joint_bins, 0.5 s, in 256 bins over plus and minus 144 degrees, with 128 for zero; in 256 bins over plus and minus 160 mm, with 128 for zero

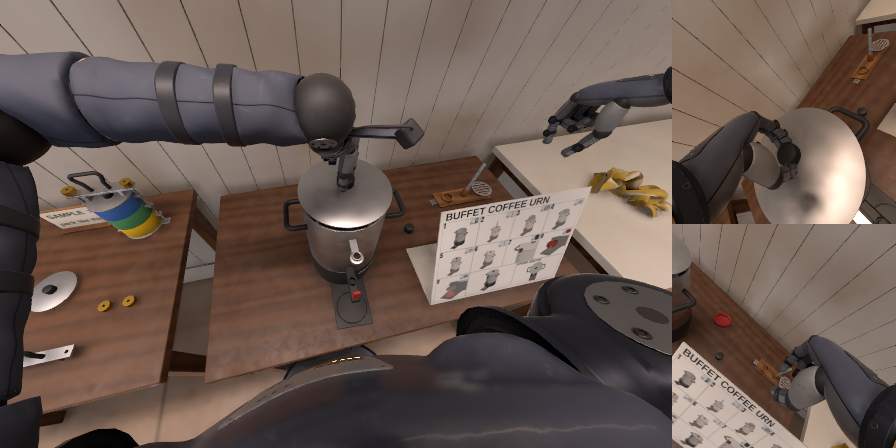R joints 63 118 -53 108 113 -61 -12, 361 -540 1157, 0 0 -100, 99 11 0, 14, tips 15 27 124, 15 67 126, 7 43 74, -10 40 66, -22 39 60. L joints 106 5 -93 107 69 -75 80, 441 -131 1099, 0 0 -100, -89 45 0, 29, tips 15 -24 124, 24 -69 126, 6 -69 125, -10 -42 56, -22 -41 51. Torso joints 730. Base. Camera 119 -20 1429, 54 -15 -83, -27 -96 0

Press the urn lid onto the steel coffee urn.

128 128 128 128 128 128 128 36 128 128 128 128 128 128 128 128 128 128 128 128 128 128 128 127 129 127 129 127 129 129 40 128 128 128 128 128 128 128 128 128 128 127 128 128 127 128 128 128 128 128
